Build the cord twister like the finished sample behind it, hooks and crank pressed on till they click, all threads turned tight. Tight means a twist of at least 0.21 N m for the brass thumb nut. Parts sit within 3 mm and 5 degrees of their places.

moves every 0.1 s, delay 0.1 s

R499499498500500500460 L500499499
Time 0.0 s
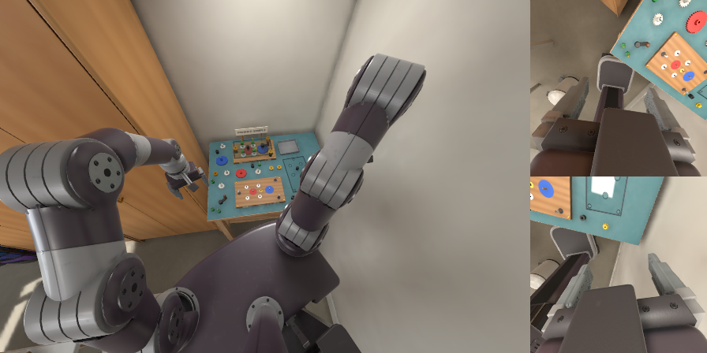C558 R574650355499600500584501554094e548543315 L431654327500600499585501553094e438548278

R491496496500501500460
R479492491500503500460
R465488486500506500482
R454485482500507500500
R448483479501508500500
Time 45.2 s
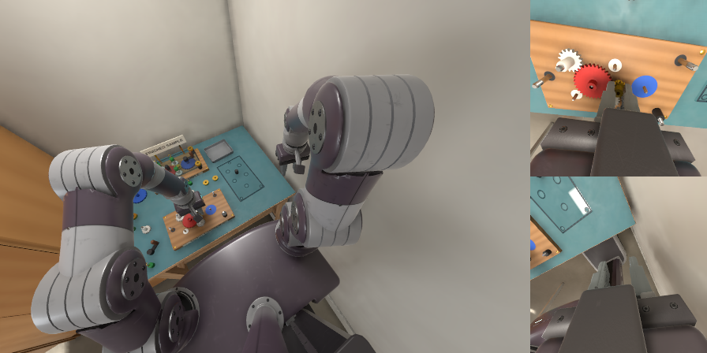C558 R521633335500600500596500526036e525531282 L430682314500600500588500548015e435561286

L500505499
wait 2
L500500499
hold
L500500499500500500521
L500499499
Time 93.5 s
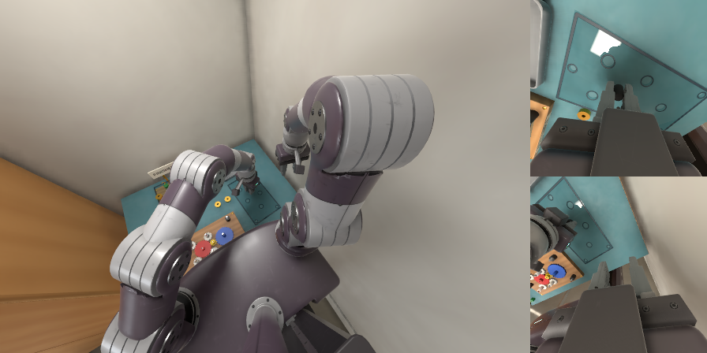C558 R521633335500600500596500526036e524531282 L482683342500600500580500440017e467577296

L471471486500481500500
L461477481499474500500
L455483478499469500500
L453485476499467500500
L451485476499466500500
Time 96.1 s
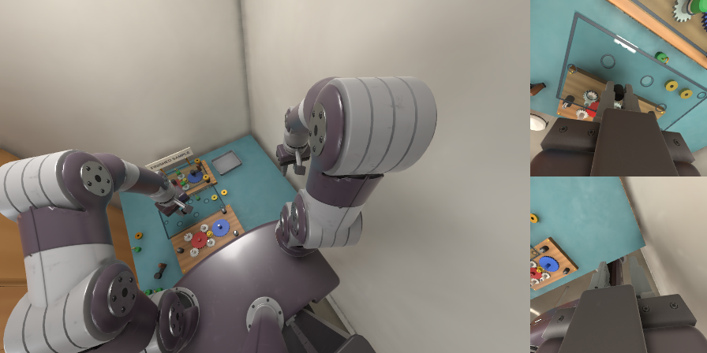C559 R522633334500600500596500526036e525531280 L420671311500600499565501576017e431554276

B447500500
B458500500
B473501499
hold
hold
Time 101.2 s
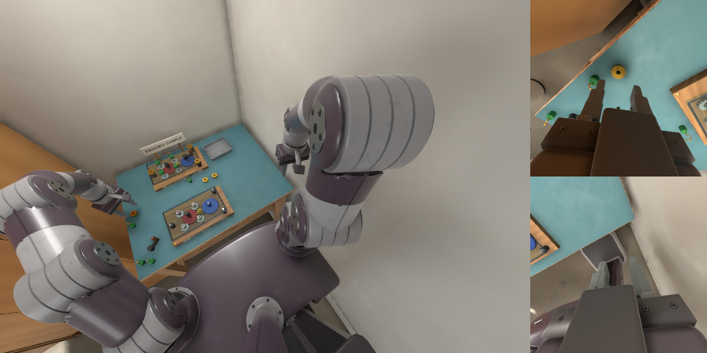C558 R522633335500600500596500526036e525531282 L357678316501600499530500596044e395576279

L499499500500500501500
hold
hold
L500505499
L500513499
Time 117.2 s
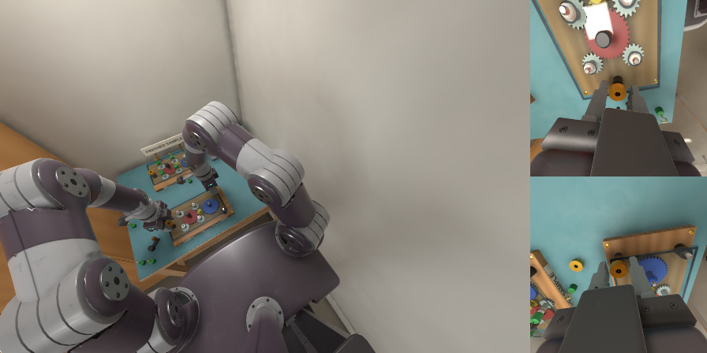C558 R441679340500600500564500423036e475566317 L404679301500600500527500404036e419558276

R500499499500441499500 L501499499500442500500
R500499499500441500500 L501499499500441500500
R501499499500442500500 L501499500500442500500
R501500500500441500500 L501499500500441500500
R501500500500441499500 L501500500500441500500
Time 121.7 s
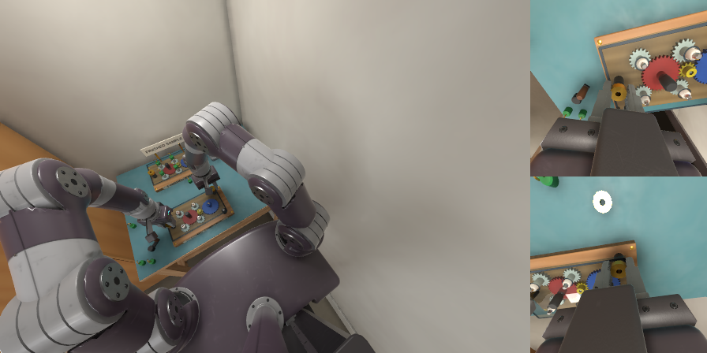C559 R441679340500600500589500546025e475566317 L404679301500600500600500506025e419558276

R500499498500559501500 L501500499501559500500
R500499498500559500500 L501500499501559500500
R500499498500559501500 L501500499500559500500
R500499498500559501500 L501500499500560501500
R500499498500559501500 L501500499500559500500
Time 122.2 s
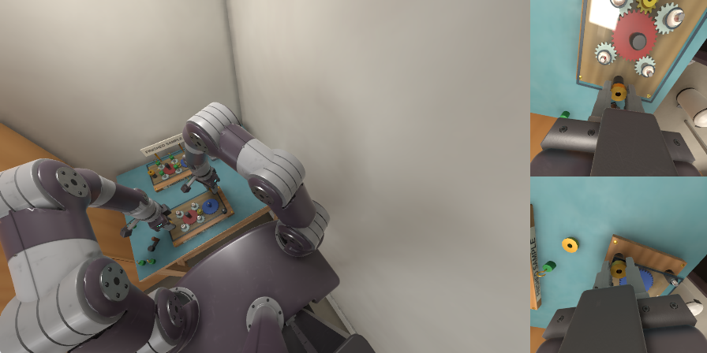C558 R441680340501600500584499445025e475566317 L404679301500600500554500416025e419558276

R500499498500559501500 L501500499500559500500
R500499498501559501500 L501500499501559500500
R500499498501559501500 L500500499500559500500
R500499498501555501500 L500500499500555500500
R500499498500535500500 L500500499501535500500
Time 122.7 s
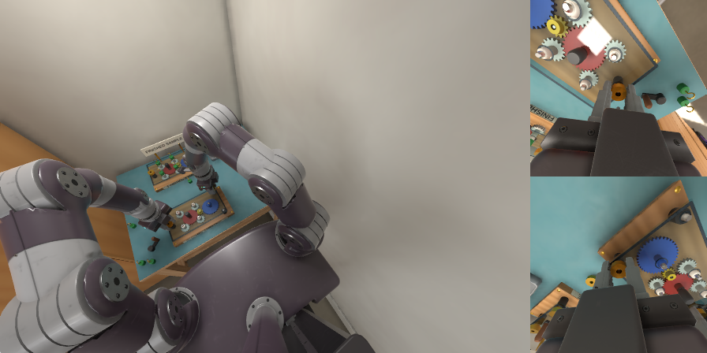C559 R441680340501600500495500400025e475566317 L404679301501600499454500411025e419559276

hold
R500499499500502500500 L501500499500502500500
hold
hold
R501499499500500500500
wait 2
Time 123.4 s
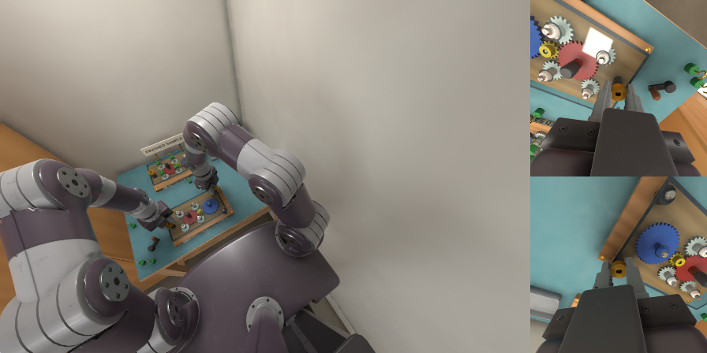C558 R441680340501600500473500404025e475566317 L404679301500600499435500424025e419559276

hold
R500499499500498500511 L500500499500498500511
R500499499500493500500 L500500499500493500500
R499499499500474500500 L500500499501473500500
R500499499500454500500 L501499500501454500500
R501499499500443500500 L501499500500443500500
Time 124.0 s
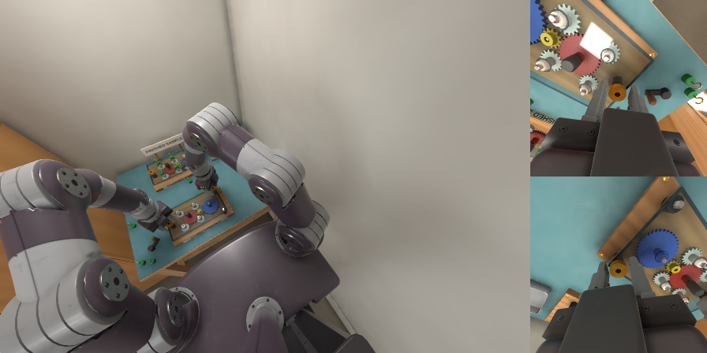C558 R441680340501600500497500400036e475566317 L404680301501600500456500410036e419559276

R501499500500441500500 L501498500500441500500
R501499500500441500500 L501499500500441500500
R501499500500442500500 L501499500500442500500
R501499499500441500500 L500499500500441500500
R500500500500441500500 L500499499500441500500
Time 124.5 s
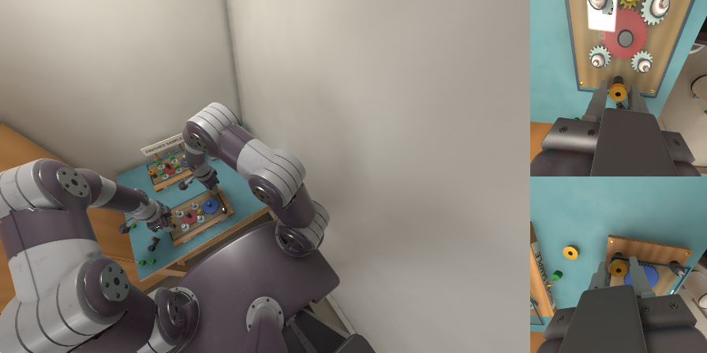C558 R441679340500600500585500448036e475566317 L404679301500600500556500417036e419559276

R500500500500441500500 L501499499500441499500
R501499500500441500500 L501500499500441499500
R501499499500441500500 L501500500500441500500
R501499499500441499500 L501499499500441500500
R501500499500441499500 L501499499500440500500
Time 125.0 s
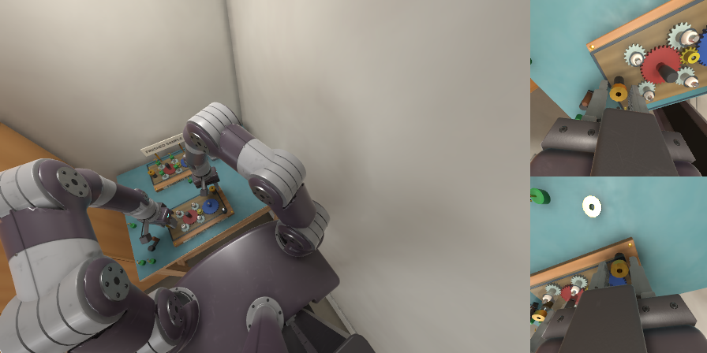C558 R441680340500600500588500548036e475566317 L404680301500600500600500508036e419559276

R501499499500442500500 L501499499500442499500
R501499500500441500500 L501499500500441499500
R501499500500442500500 L501499500500442500500
R501499499500441500500 L501499500500441500500
R501499499500441500500 L501499499500441500500
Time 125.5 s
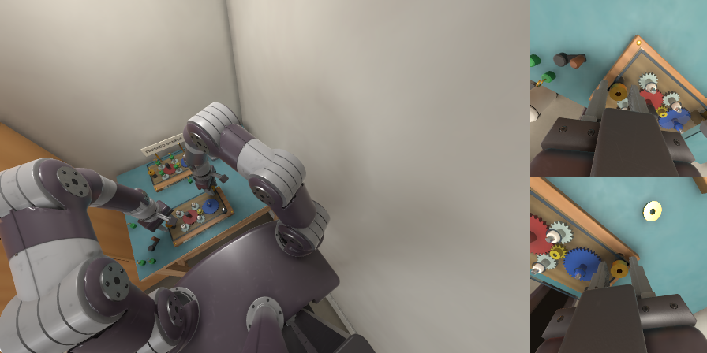C558 R441680340500600500502500600036e475566317 L404679301500600500543500590036e419559276

R500499499501441500500 L500499499500441500500
R500500500501442500500 L500499499500442500500
R501500500500441500500 L501500499500441500500
R501499499500441499500 L501500499500441500500
R501499499500441500500 L501499500500441500500
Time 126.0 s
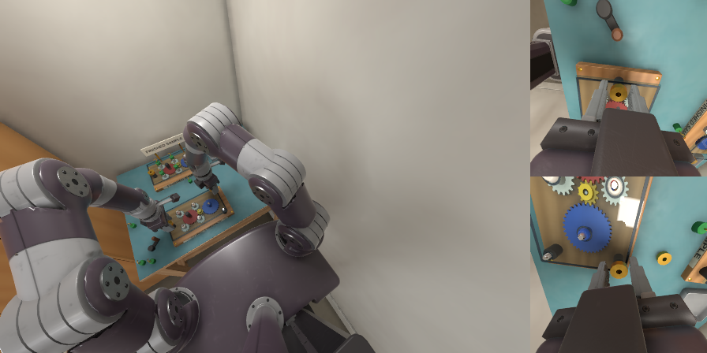C558 R441680340500600499414500551036e475566317 L404680301500600499443501582036e419559276

R501499499500442500500 L501499500501442500500
R501499500500441500500 L501499499501441500500
R501499500500446500500 L501499499500446500500
R501499499500465500500 L501499500500466500500
L501499500500486500500
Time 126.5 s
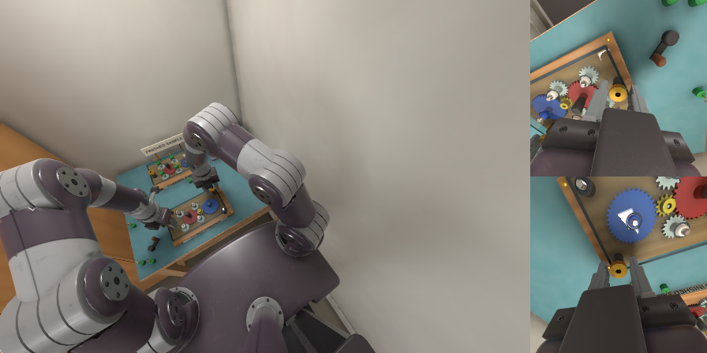C558 R441680340500600499410500456036e475566317 L404679301500600500400500497036e419559276

hold
hold
R501499500500500500464 L501499499500500500464
hold
hold
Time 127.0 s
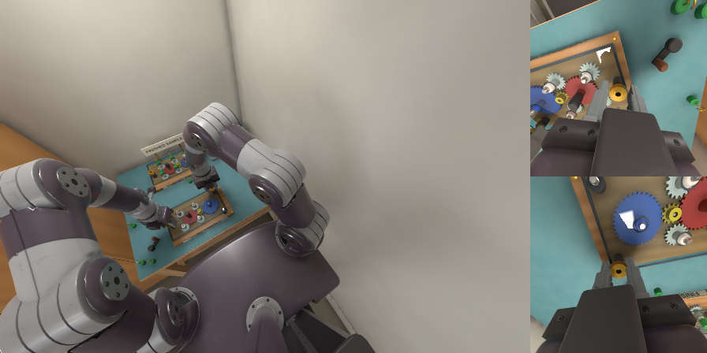C558 R441680340501600499413500451025e475566317 L404679301500600500400500491025e419559276

hold
R500500499500504501500 L501500500500504500500
R500500499501524501500 L501500500500524500500
R500500499500545500500 L501500500500545501500
R500500499500557501500 L501500500500557501500
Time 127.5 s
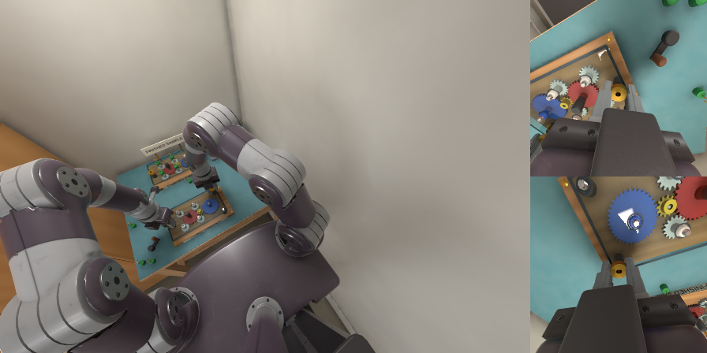C558 R441680340500600500405500470025e475566317 L404679301500600500401500512025e419559276

R500500499500560501500 L501500500500560501500
R500500499500560501500 L501500500500560501500
R500500499500561501500 L501500499500560501500
R500500499500560501500 L501500499500560500500
R501500499500559501500 L501500499500559500500
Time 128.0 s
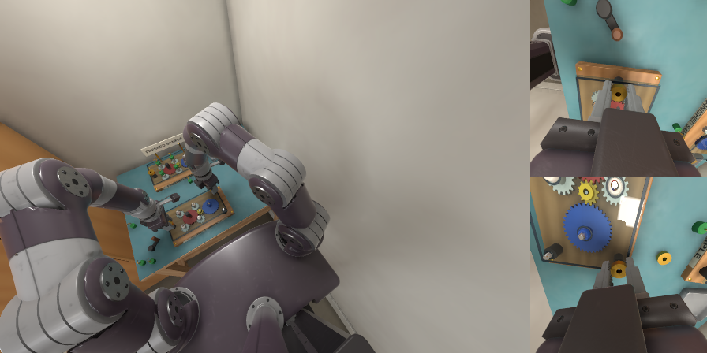C558 R441680340500600500427500569025e475566317 L404679301500600500462500592025e419559276

R501500499500559501500 L501500499500559500500
R501500499500560501500 L501500499500560500500
R501500499501560501500 L501500499500559500500
R501500499501559500500 L501500499500558500500
R501500499500559500500 L501500499501559500500
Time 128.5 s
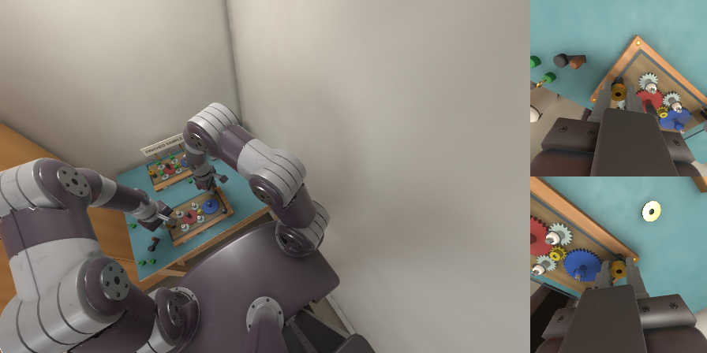C558 R441680340500600500525500597025e475566317 L404680301500600500562500579025e419559276

R501500498500558501500 L501500499501559500500
R501500498500558501500 L501500499500559500500
R501500498500559500500 L501500499500559500500
R501500498500559500500 L501500499500559500500
R501500498500560501500 L501500499500559501500
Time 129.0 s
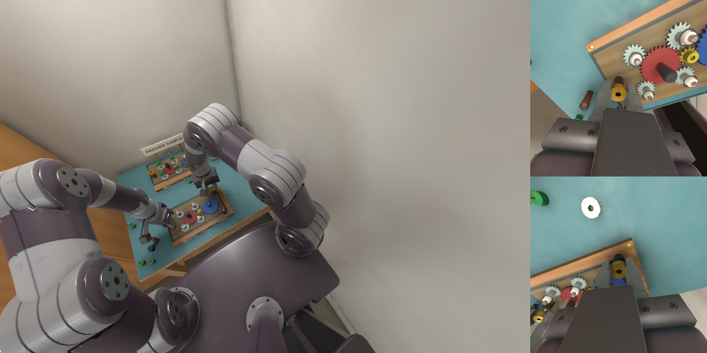C558 R441680340500600500596500527025e475566317 L404680301500600500599500485025e419559276

R500500498500560501500 L501500499500559500500
R500500498500560501500 L500500499500559500500
R500500498500558501500 L500500499500559500500
R500500498500559501500 L500500499500559500500
R500500498500559501500 L500500499501559500500
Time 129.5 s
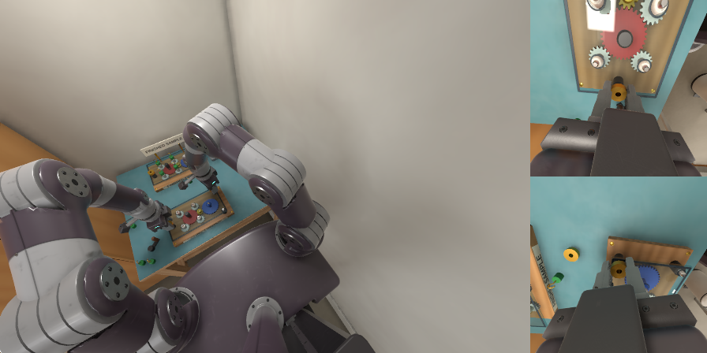C558 R441680340501600500571499429025e475567317 L404680301501600500535500406025e418559276

R499500498501559501500 L500500499501559500500
R499500498501560501500 L500500499501560500500
R499500498501556501500 L500500499501555500500
R499500498501536501500 L500500499501536500500
R499500499501514501500 L500500499501514500500
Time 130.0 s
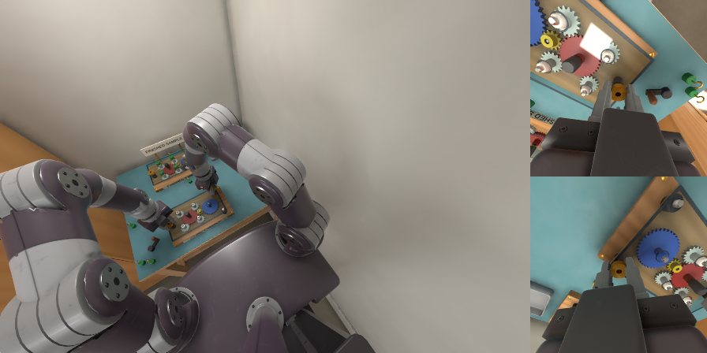C558 R441680340501600499478500403025e475567317 L404680301501600499441500420025e418559276

hold
hold
R500499499500500500500 L500499499500500500500
hold
hold
hold
R500499499500500500500 L500499499500500500500
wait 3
R500499499500499500511 L500499499500499500511
R500499499500498500500 L500499499500498500500
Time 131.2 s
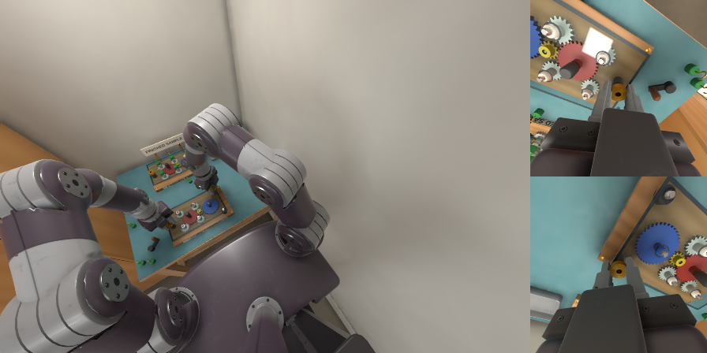C558 R441680340501600500472500404025e475567317 L404680301500600499435500424025e419559276

R499500499500493500500 L500500499501492500500
R500500499500474500500 L501500500501474500500
R501499499500454500500 L501499500500454500500
R501499500500444500500 L501499500500444500500
R501499500500441500500 L501499500500441500500
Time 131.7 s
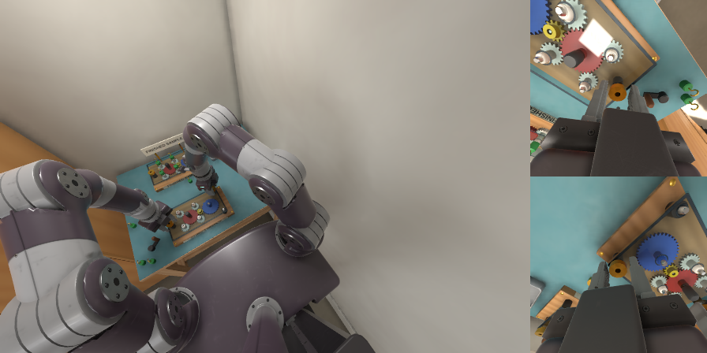C558 R441680340501600500506500400036e475567317 L404680301501600500466500406036e419559276

R501500500500441500500 L501499500500441500500
R501499499500440500500 L501499500500441500500
R501499499500440500500 L501499499500441500500
R501499499500441500500 L501499499500441499500
R501500500500442500500 L500499499500441499500
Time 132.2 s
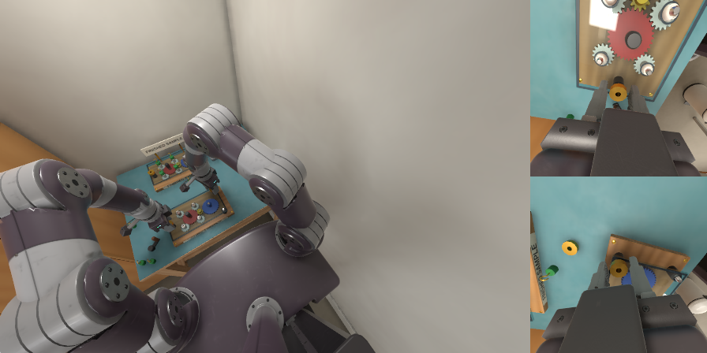C558 R441680340500600500590500457036e475567317 L404680301500600500565500424036e419559276

R501500500500441500500 L500500500500441500500
R500499500500441499500 L501500500500442500500
R501499499500441499500 L501499499500441500500
R501499499500441500500 L501499499500441499500
R501499499500441500500 L501499499500441499500
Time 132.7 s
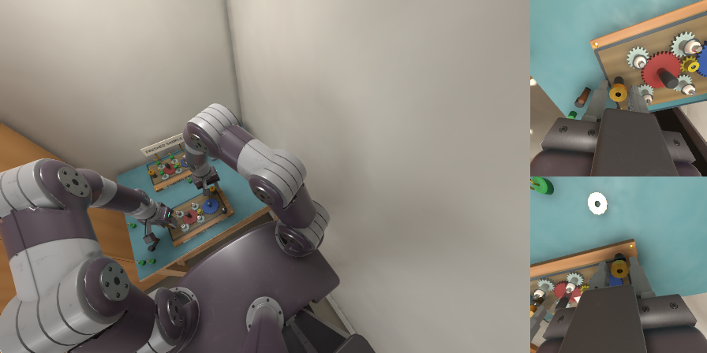C558 R441680340500600500582500557036e475567317 L404680301500600500598500518036e419559276

R501499500500442500500 L501499499500442500500
R500499500500441500500 L501499499500441500500
R501499499500442500500 L501499500500441500500
R501499499501441500500 L501500500500441500500
R501500499501441500500 L501500499500441500500
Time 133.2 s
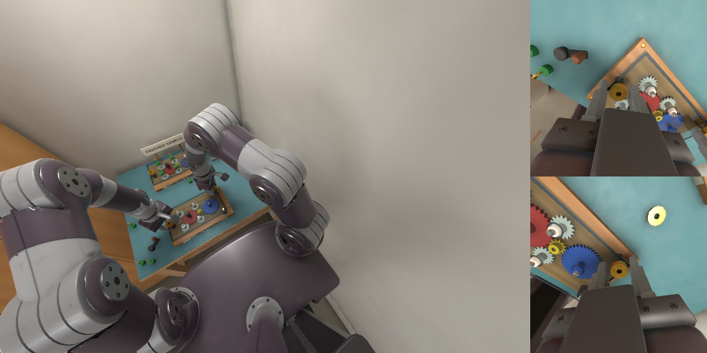C558 R441680340499600499492500600036e475567317 L404680301500600500533500594036e419559276

R501500499500441499500 L501499499500441500500
R501499499500441499500 L500499499501441500500
R500499500500441500500 L500499500501441500500
R500499500500442500500 L501499499500441500500
R501499500500442500500 L501499500500441500500
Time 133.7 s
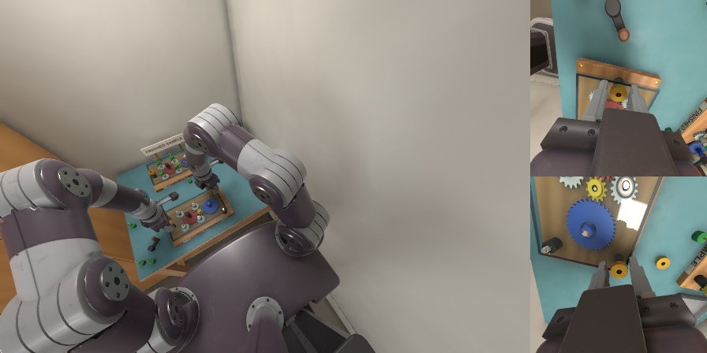C558 R441680340500600499409500542036e475567317 L404680301500600500434500575036e419559276

R501499499500441500500 L501499500500442500500
R501499499500445500500 L501499500500445500500
R501499499500464500500 L501499499500464500500
hold
hold
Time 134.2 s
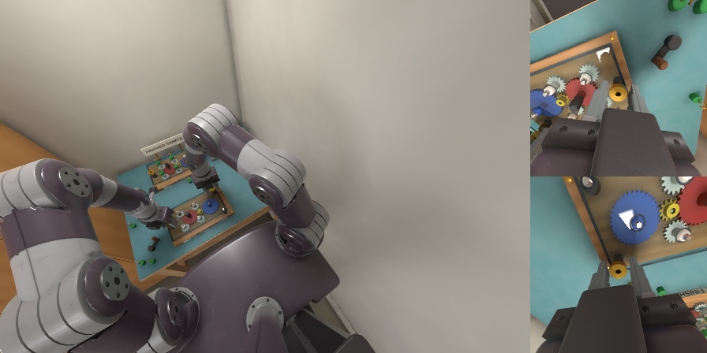C558 R441680340500600499412500453036e475567317 L404680301500600499400500492036e419559276

hold
R501499500500500500464 L501499500500500500464
hold
hold
hold
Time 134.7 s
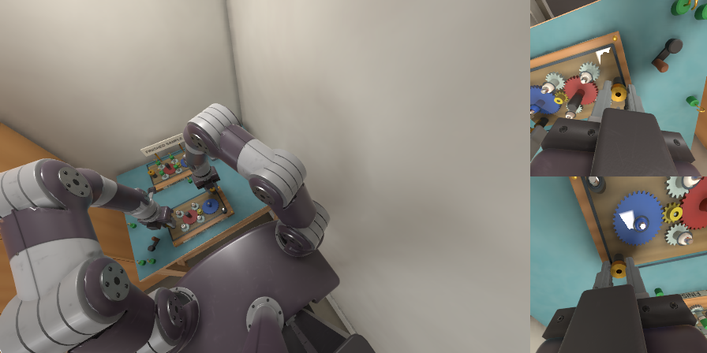C558 R441680340501600499413500451025e475567317 L404680301500600499400500490025e419559276

R500499499500513501500 L501499500501513500500
R500500499500535501500 L501499500501535500500
R500500499501552501500 L501499500500552500500
R500500499501558501500 L501499500500558500500
R500500499500559501500 L501499500500559500500
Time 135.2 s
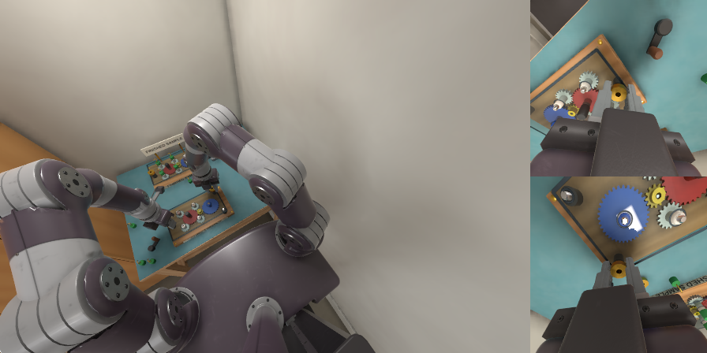C558 R441680340500600500400500491025e475567317 L404680301500600499405500533025e419559276

R500500499500560501500 L501499500500560500500
R500500499500560501500 L501499499500559500500
R501500499500559501500 L501499499501558500500
R501500499500559501500 L501499499501559500500
R501500499501558501500 L501499499501559501500
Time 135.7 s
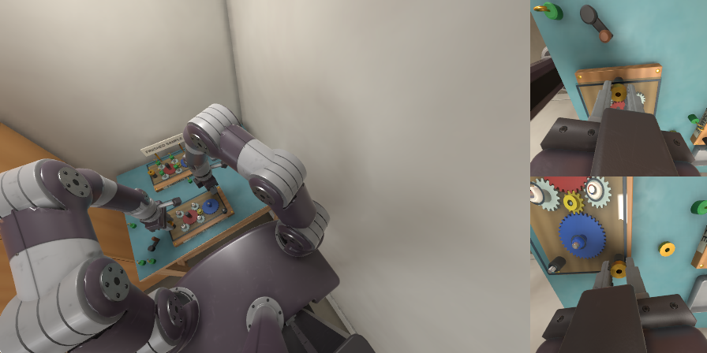C558 R441680340500600500444501583025e475567317 L404680301500600500482500598025e419559276

R501500499501559501500 L501499499500560501500
R501500499501559501500 L501499499500559501500
R501500499500560501500 L501499499500560500500
R501500499500559501500 L501499499500560500500
R501500498500559501500 L501499499500559500500
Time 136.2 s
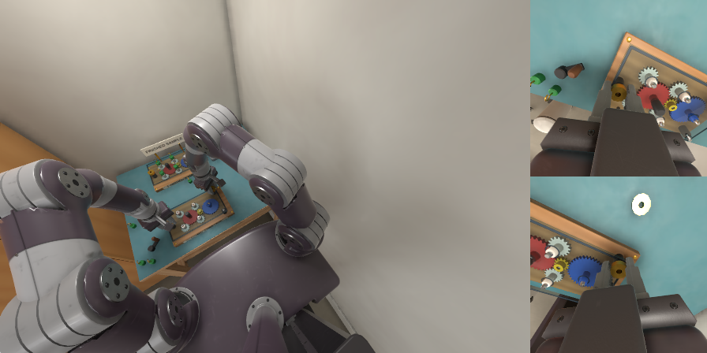C558 R441680340500600500544500590025e475567317 L404680301500600500577500564025e419559276

R501500498500559501500 L501499499500559500500
R501500498500559501500 L501499499500559500500
R501500498500559501500 L501499499500559501500
R501500498500559501500 L501499499501559501500
R500500498500559501500 L501499499501559500500
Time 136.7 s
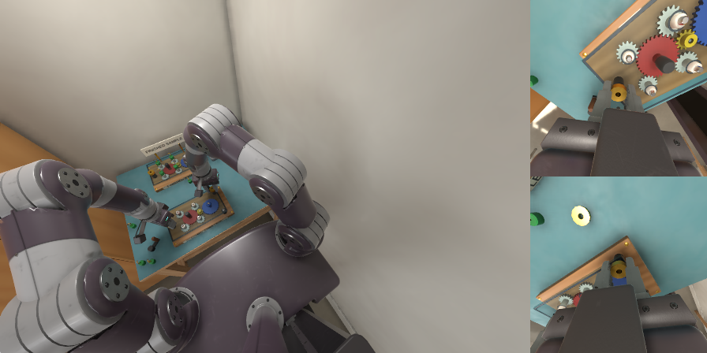C559 R441680340500600500600500506025e475567317 L404680301500600500593500464025e419559276

R500500498500559501500 L500499499500559501500
R500500498500558501500 L500499499500559501500
R500500498501559501500 L500499499500560501500
R500500498501559501500 L500499499500560500500
R500500498501559501500 L500499499501559500500
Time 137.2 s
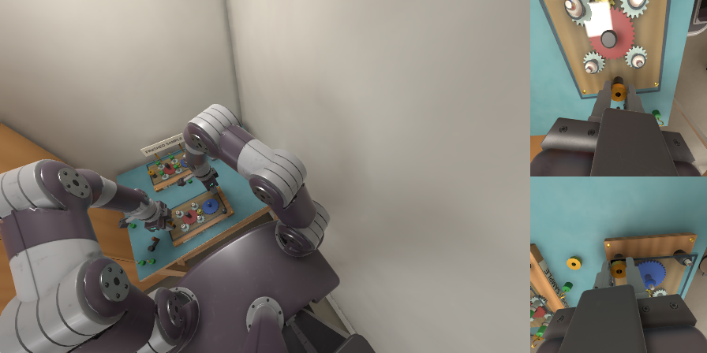C558 R441680340501600500554499416025e475567317 L404680301501600500514500401025e419559276

R499500498500560501500 L500500499501559500500
R499500498500546501500 L500499499501546500500
R499500499500523501500 L500499499501524500500
hold
R499500499501501501500
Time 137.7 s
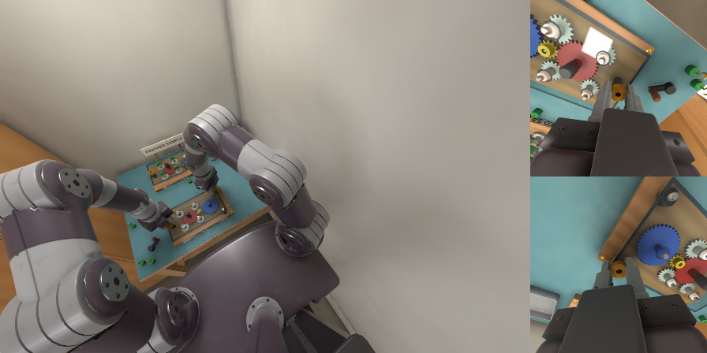C558 R441680340501600499474500403025e475567317 L404680301501600499435500424025e419559276

hold
hold
hold
R500499499500500500500
hold
hold
hold
R500499499500500500500
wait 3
R500499499500498500511 L500499499501498500511
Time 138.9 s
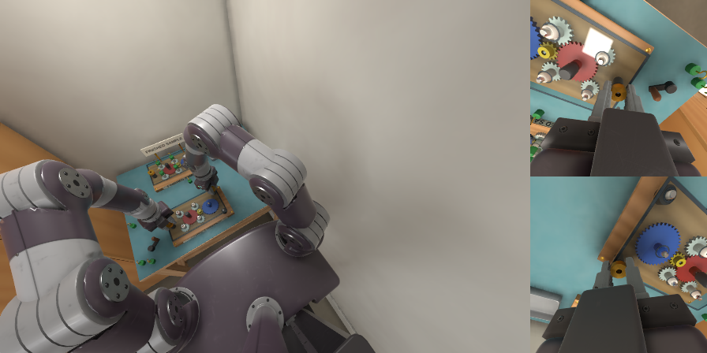C558 R441680340501600500472500404025e475567317 L404680301501600499435500424025e419559276

R499499499500492500500 L500499499501493500500
R500500499500473500500 L500499499500474500500
R501500499500454500500 L501500500500453500500
R501500499500444500500 L501500500500442500500
R501499500500441500500 L501499500500440500500
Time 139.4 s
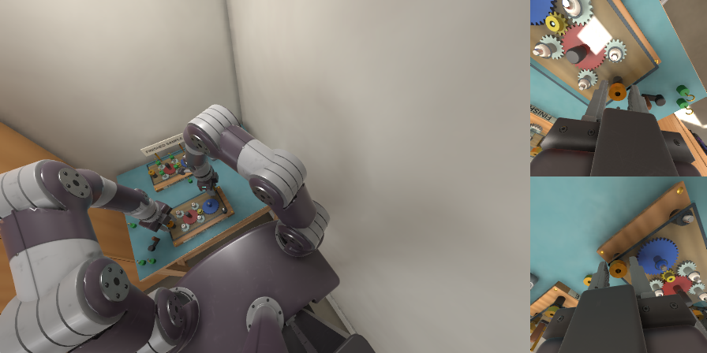C558 R441680340501600500517500401036e475567317 L404680301501600500475500403036e419559276

R501499500500440500500 L501499500500440500500
R501499500500441500500 L501499500500441500500
R501499499500442500500 L501499499500441500500
R501499499500441500500 L501499499500441500500
R500499499500441500500 L501499500500441500500
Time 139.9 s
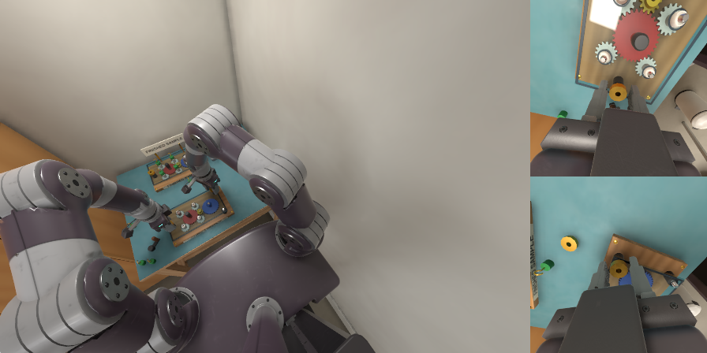C558 R441680340500600500594500466036e475567317 L404680301500600500573500431036e419559276

R500499500500441500500 L501499500500440500500
R500499500500441499500 L500499500500440500500
R501499500500442499500 L500499499500441500500
R501499499500441500500 L501499499500440500500
R501500499500442500500 L501499499500441500500
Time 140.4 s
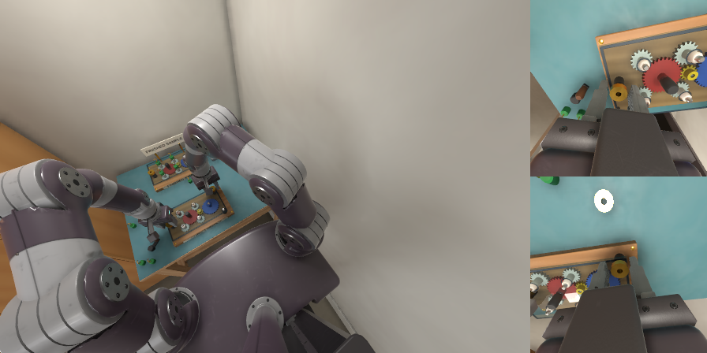C558 R441680340500600500576500565036e475567317 L404680301500600500595500530036e419559276

R501500499500441500500 L501499500501440500500
R501499500500441500500 L501500500501441500500
R501499500500441500500 L501500499500441499500
R501499499501442500500 L501499499500441499500
R501499499501441500500 L500499500500440500500
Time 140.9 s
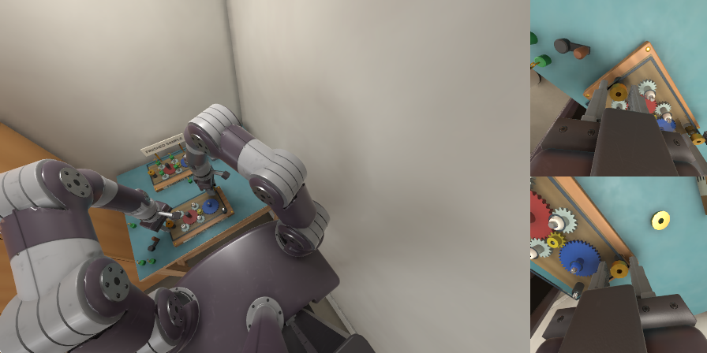C558 R441680340500600500480500598036e475567317 L404680301500600500520500598036e419559276

R501499499500442499500 L501499500500441500500
R501499500500442499500 L501499499500441500500
R500499500500442500500 L501499499500445500500
R501499499500442500500 L501499499500465500500
R501499499500441500500 L501499500500485500500
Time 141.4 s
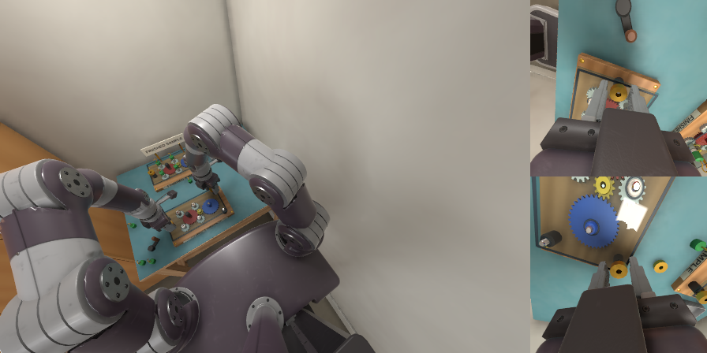C558 R441680340500600499405500532036e475567317 L404680301500600499428501569036e419559276

R501500499500441500500
R501500500500445500500
R501499500500465500500
R501499500500486500500
hold
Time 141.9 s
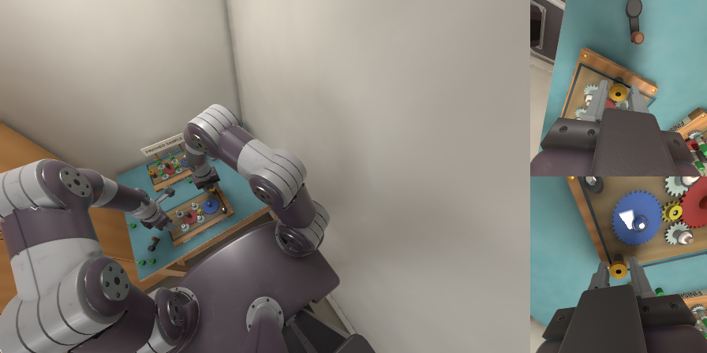C558 R441680340500600499413500451036e475567317 L404680301500600499424501565036e419559277

R501499499
R501499499500501500464 L500499499501500500464
hold
hold
R500499499
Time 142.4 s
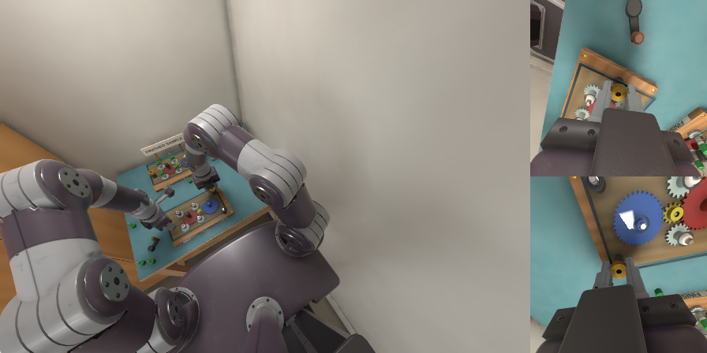C558 R441680340500600499413500451025e475567317 L404680301500600500424500565025e419559276

R500499499500504500500 L501499499500504501500
R500499499500523501500 L501499499500523501500
R500499499500543501500 L501499499500543501500
R500499499500554501500 L501499499500553501500
R500499499501557501500 L501499499500555501500
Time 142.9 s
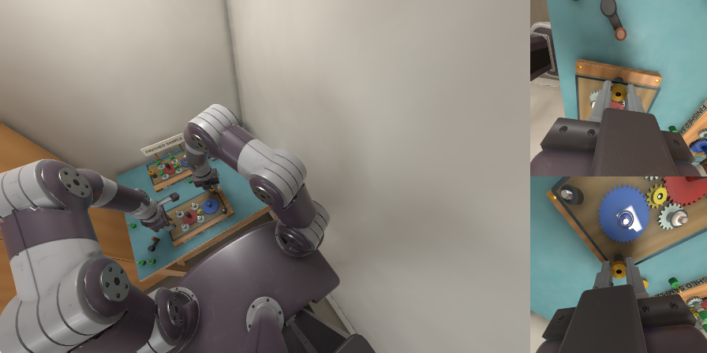C558 R441680340500600499401500489025e475567317 L404680301500600500455500589025e419559276

R500499499501557501500 L501499499500556501500
R500499499500557501500 L501499499500556500500
R500499499500557501500 L501499499500556500500
R500499499500556501500 L501499499500555500500
R501499499500557501500 L501499499500556500500
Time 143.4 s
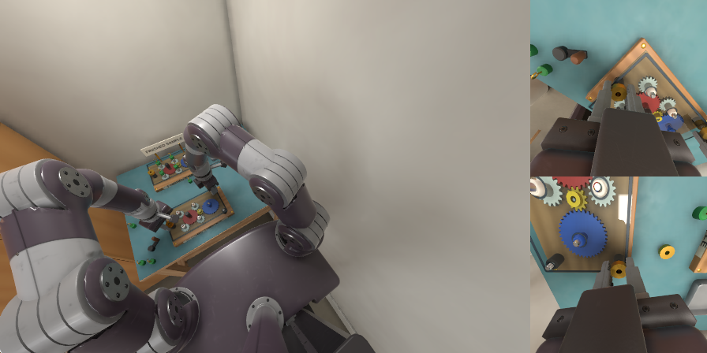C558 R441680340500600500439500579025e475567317 L404680301500600500551500586025e419559276

R501499499500557501500 L501499499500556501500
R501499499501557501500 L501499499500556501500
R501499499501557501500 L501499499500556500500
R501499499501556501500 L501499499500555500500
R501499498500556501500 L501499499500555500500
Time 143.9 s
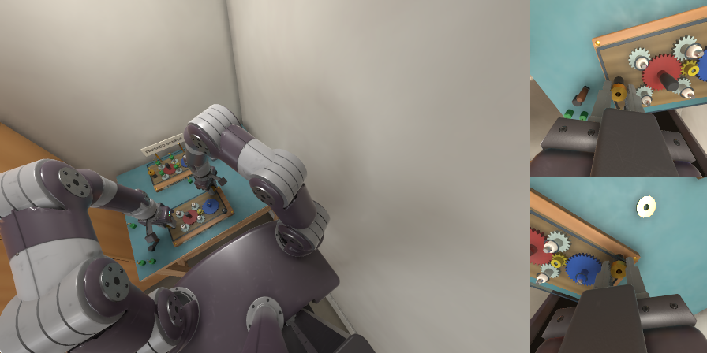C559 R441680340500600500535500594025e476567317 L404680301500600500600500504025e419559276

R501499498500557501500 L501499499501556500500
R501499498500557501500 L501499499501556500500
R501499498500557501500 L501499499500556501500
R501499498500556501500 L501499499500552501500
R500499498500557501500 L501499499500534500500
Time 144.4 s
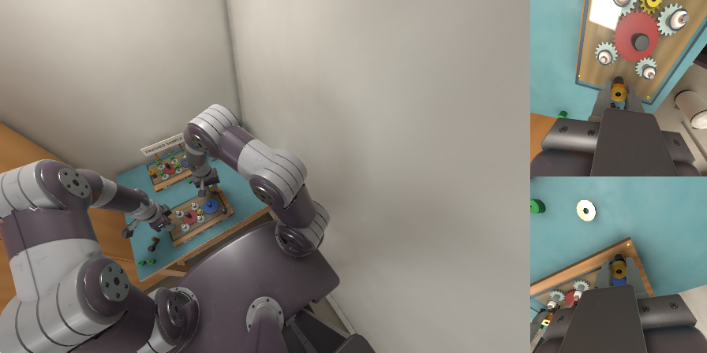C559 R441680340500600500598500520025e476567317 L404680301500600500558500418025e419559276

R500499498500554501500
R500499498500534501500 L501499499501502500500
hold
hold
hold
